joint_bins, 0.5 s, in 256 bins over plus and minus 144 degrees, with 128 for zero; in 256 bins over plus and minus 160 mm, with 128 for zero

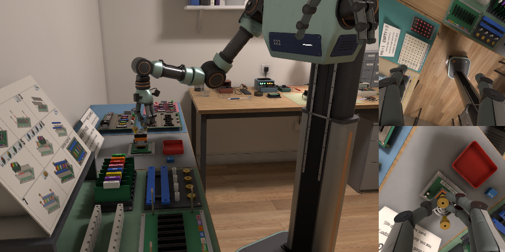R joints 22 22 82 22 -105 -113, 524 -387 111, 0 1 -100, -34 94 1, 12, tips 0 -15 145, 12 15 146, -12 14 146. L joints -2 146 113 -36 69 -77, 411 362 495, 0 0 -100, 0 -100 0, 126, tips 0 75 145, 12 -74 147, -12 -74 147. Torso joints 806. Base. Camera 948 782 526, -45 -83 -33, -88 48 0

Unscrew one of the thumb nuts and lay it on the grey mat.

128 128 128 128 128 83 0 128 128 128 128 128 128 128 128 128 128 128 128 128 128 128 255 128 128 128 128 128 128 128 128 128 128 128 128 128
